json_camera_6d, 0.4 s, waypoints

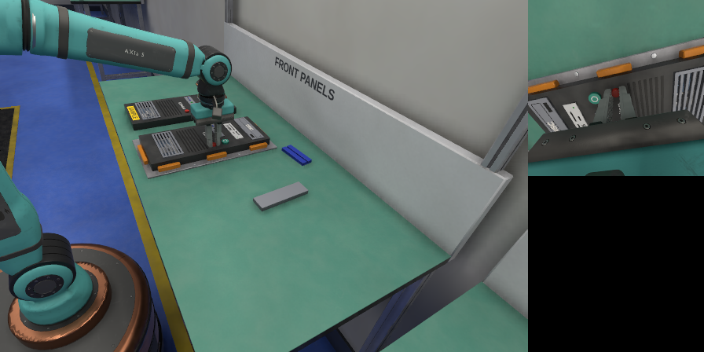R -150 -102 911, -7 79 61, -87 25 -42, 13. Camera 525, 8 -79 -61
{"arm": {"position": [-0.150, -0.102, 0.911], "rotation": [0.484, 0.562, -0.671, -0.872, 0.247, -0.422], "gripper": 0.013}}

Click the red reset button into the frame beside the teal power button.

{"arm": {"position": [-0.149, -0.103, 0.911], "rotation": [0.484, 0.561, -0.671, -0.872, 0.242, -0.427], "gripper": 0.023}}
